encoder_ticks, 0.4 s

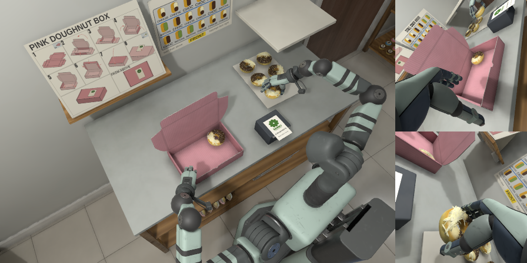R joints 149 68 50 100 57 -26 -87, 498 -323 921, 8 7 -99, 78 61 11, 76, tips 11 -3 104, 18 89 104, 3 82 105, -10 81 102. L joints 154 81 70 125 69 -28 -73, 391 256 964, 13 -13 -98, -70 69 -18, 79, tips 13 7 104, 18 -84 106, 3 -85 106, -11 -86 102. Torso joints 540. Base. Camera 57 428 1987, 42 -28 -86, -65 -76 -7
3738,2824,2622,3182,2692,1751,1063,76,11,-3,104,18,89,104,3,82,105,-10,81,102,3804,2967,2841,3469,2830,1725,1212,79,13,7,104,18,-84,106,3,-85,106,-11,-86,102,540,0,0,2048

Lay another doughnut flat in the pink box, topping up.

3704,2740,2670,3317,2611,1837,1264,74,11,-2,105,18,89,105,3,81,105,-10,80,102,3804,2968,2841,3469,2830,1725,1212,78,13,6,105,18,-86,105,3,-84,106,-11,-86,102,540,0,0,2048
